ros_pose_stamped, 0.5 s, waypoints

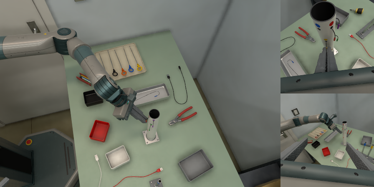R 371 -366 483, 60 69 -41, 62 -72 -31, 128. L 752 -132 194, 49 -32 -81, -53 -85 1, 2. Camera 644 -453 1063, 13 46 -88, 96 -27 0
right_pose: {position: {x: 0.3707, y: -0.3656, z: 0.4826}, orientation: {x: -0.814, y: -0.210, z: -0.446, w: 0.307}}
right_gripper: {position: 0.1280}
left_pose: {position: {x: 0.7515, y: -0.1320, z: 0.1936}, orientation: {x: 0.914, y: -0.264, z: 0.295, w: 0.089}}
left_gripper: {position: 0.0023}

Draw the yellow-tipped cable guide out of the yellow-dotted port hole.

right_pose: {position: {x: 0.3707, y: -0.3658, z: 0.4826}, orientation: {x: -0.814, y: -0.211, z: -0.447, w: 0.307}}
left_pose: {position: {x: 0.7384, y: -0.1189, z: 0.2478}, orientation: {x: 0.910, y: -0.277, z: 0.296, w: 0.088}}
left_gripper: {position: 0.0004}
